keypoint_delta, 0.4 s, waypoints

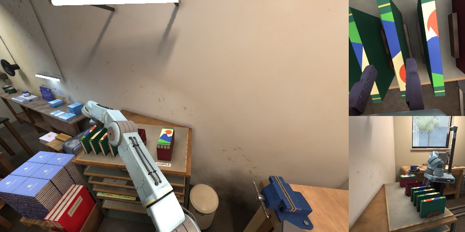R -446 539 726, 4 92 38, 99 1 -13, 44. Camera 736, 0 52 85, 100 0 0

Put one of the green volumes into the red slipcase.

R495501502498500500498499503
